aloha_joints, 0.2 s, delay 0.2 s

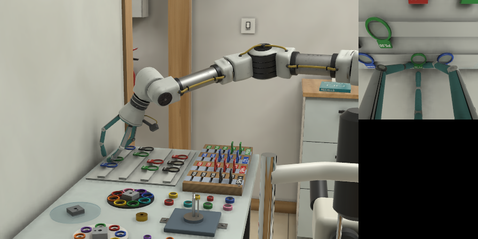R joints 97 18 -109 60 79 -53 -13, 901 -131 23, 50 3 -86, 38 89 25, 23, tips 0 -19 199, 16 10 199, -13 8 198. Torso joints 291. Base. Camera 244 1353 542, 26 -93 -24, -96 -27 0
[1.696, 0.313, -1.894, 1.043, 1.371, -0.927, -0.232, 0.13, 0.000, -0.019, 0.199, 0.016, 0.010, 0.199, -0.013, 0.008, 0.198, 0.291, 0.000, 0.000, 0.000]

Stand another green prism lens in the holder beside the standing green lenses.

[1.765, 0.486, -1.962, 1.363, 1.159, -0.863, 0.022, 0.04, 0.000, -0.015, 0.198, 0.011, 0.005, 0.197, -0.012, 0.007, 0.198, 0.290, 0.000, 0.000, 0.000]
